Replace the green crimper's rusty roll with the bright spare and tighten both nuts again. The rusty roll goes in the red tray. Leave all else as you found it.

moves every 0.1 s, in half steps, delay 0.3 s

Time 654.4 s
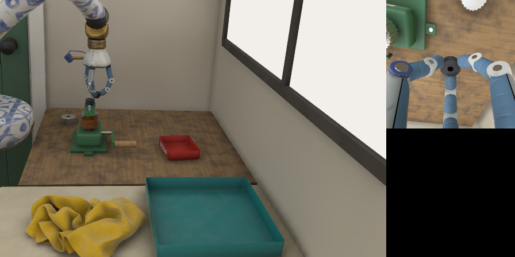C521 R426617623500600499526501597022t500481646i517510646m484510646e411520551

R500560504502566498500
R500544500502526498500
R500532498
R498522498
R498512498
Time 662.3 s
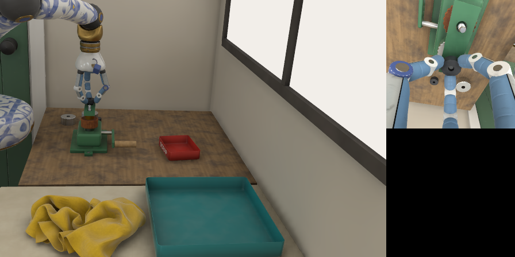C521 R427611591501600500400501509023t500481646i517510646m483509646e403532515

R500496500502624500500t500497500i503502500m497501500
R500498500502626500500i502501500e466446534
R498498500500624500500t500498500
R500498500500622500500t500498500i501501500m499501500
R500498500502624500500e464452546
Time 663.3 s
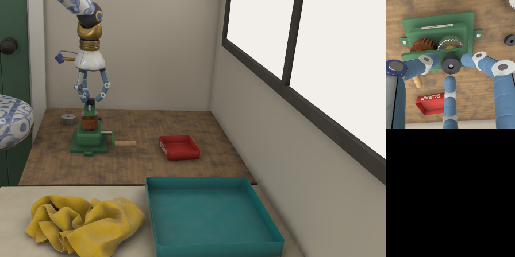C521 R427610591500600500552500586035t500475646i522513646m478512646e388506532

R500498500502624500500e472478547
R500500500500622500500
R502500500500622500500
R500500500500624500500e482488534
R498498500502624500500
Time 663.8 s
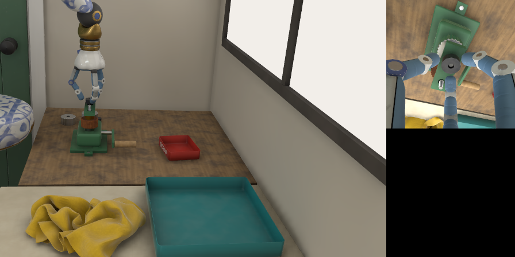C521 R427610591500600500599500490036t500474646i522513647m478513647e380498546

R500500498502624500500
R500500500500624500500e491494521
R500504500500624500500
R500506500500622500500t500504501i495497500m505497500
R500508500500624500500
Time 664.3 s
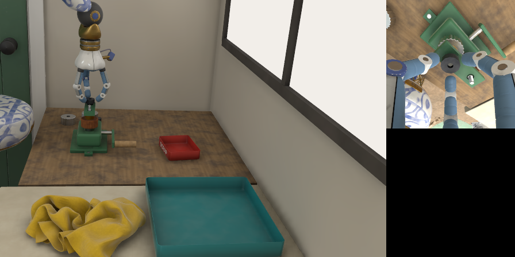C521 R427610591500600501534501406036t500474646i522513647m478513647e375495555

R500506500500596500500t500505500i495497500m505497500
R500502500500550500500t500506500i495497500m505497500
R500500500t500506500i495497500m501499500
Rt500502499i498499499m503498499
R500500500500472500500t500506496i491495495m510493495
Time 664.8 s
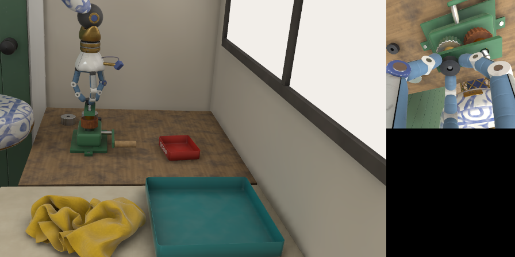C521 R427611591500600500435500424027t500478647i518510647m482511647e374495560

R500500500498426500500t500511494i485491491m516490491e506502485
R500500500498390500500i487492492m514491492
R500500500500378500500i487491492m514492492
R500498500500376500500t500512495i486490492m516491492
R500498500500376500500t500514494i484489491m517490490e511506473
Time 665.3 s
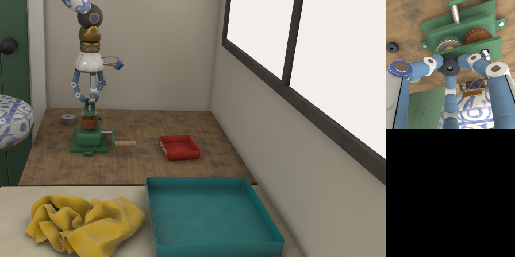C521 R427611591500600500450500414023t500480646i516510647m483510647e375495559

R500498500500376500500i483489490m518489490
R500498500500376500500
R500500500500374500500e516512464
R498500500498376500500
R498498498498376500500e521518454
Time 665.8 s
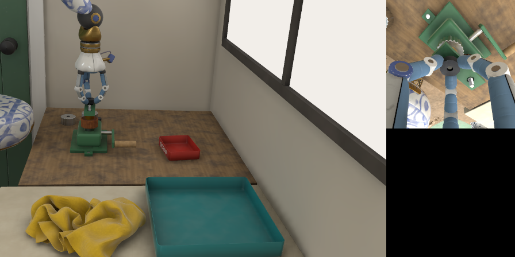C521 R427611591500600500555500416022t500480646i515510646m484510647e377496553

R498500500500376500500
R500500498500376502500i484487490
R500500498498376500500e533532445
R500500498498378500500
R498500498500376500500
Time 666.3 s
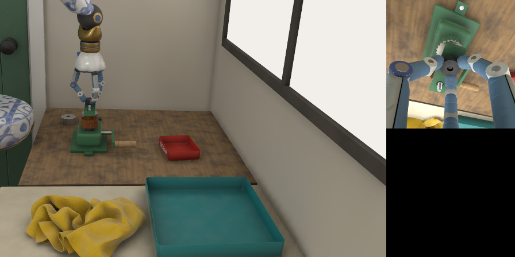C521 R427611591500600500599500514022t500481646i515510646m484510647e383500543

R500500498500376500500e535548446
R500500498498376500500
R500500498498376500500e536554454
R500500498498376500500
R500500498500378502500
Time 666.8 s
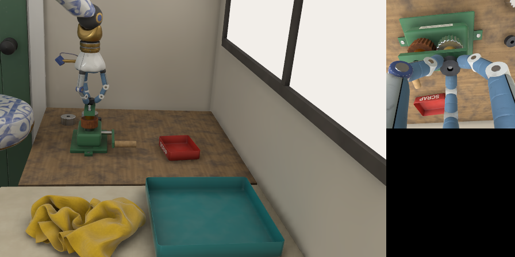C521 R427611591500600500531499595022t500481646i516510646m485510647e391510529

R500500498498376500500e532558467
R500500498498376500500
R500500498498376500500
R502500498500404500500
R502500498500450500500e513524491
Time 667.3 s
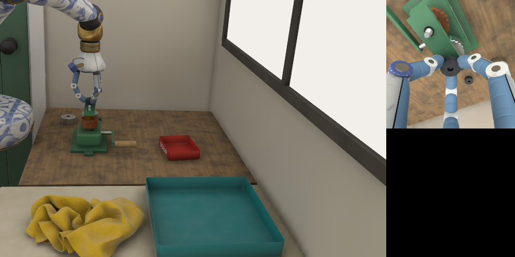C521 R427611591500600500436500577022t500481646i516510646m484510647e399524518

hold
hold
hold
Rt500507497i492493495m509494495
R500496498500510500500t500501500i499500500m501500500
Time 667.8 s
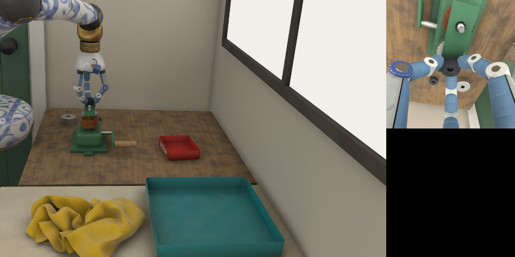C521 R427611591500600500400500509022t500481646i515510646m484510647e404533514

R500494500500552500500t500499500i501500500m499500500
R500494500500596500500t500498500i501500500m499500500
R500494500500620500500t500498499i502501499m499499499e473446525
R500494500500624500500t500497499m499500499
R500496500502624500500t500496500i505503500m495502499
R500498502502624500500i505502500e466446536
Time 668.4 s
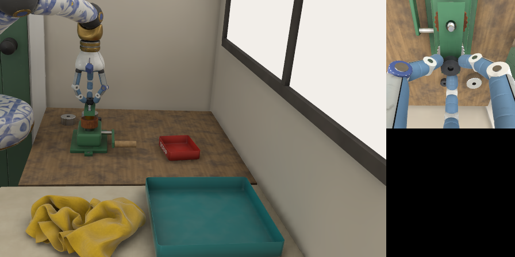C521 R427610591500600500405500532026t500480647i517511647m482513648e401527516

R500500500502624500500i503501500m497501500
R500498500502624500500t500499500m499500500
R500498500502624500500m500499500e466452548
R500498500500624502500
R500500500500624502500
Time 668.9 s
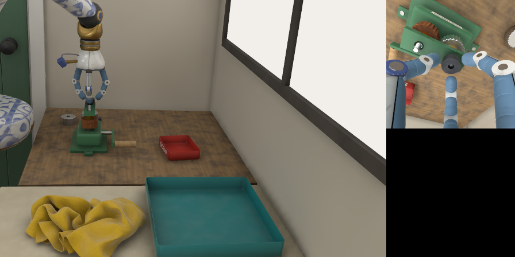C521 R427610591500600500498500600036t500475646i523513647m478514647e393513525

R500500500500624500500e466464552
R500498500502622498500
R500498498502624498500e470474547
R500498500500622500500
R500500500502622500500
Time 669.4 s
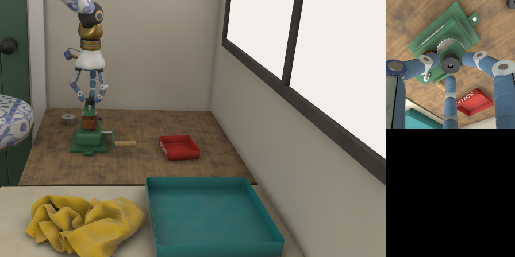C521 R427609591500600499584501554036t500474646i523513646m477513647e384502539

R500500500502624500500
R498500500500624500500e482490532
R500498500500624500500
R500500500500624500500
R500502500502624500500
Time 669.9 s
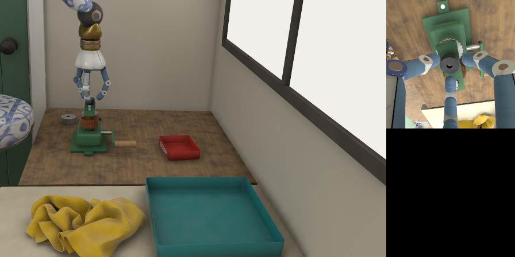C521 R427609591500600500579500439036t500474646i523513646m477513647e377496551

R500506500502624500500t500502500i498498500m502499500e496498516
R500506500500624500500t500504500i496497500m504498500
R500506500500616500500t500504500m504498500
R500504500500576500500t500504500i496498500m504497500
Rt500504500i496498500m504497500
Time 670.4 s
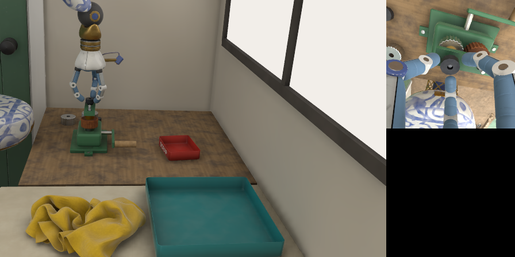C521 R427610591500600501479500402035t500475646i522513646m478513647e375495558

Rt500504500i496498500m504497500
R500500500498492500500t500502499i497498498m504498498
R500500500498450500500t500507497i490495495m510494495
R500500500500404500500t500512494i484491491m517491490e508502483
R500500500500380500500t500513494i483490491m518490490
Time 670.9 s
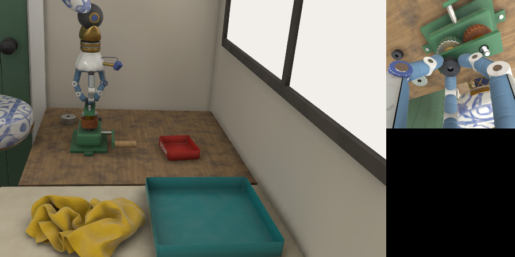C521 R427611591500600500431500428025t500480647i518510647m482510647e374495560

R500500498500376500500
R500498500500376500500i485491491m518491490e509506475
R498500498500376500500
R498500498500376500500e514508467
R500498498498376500500
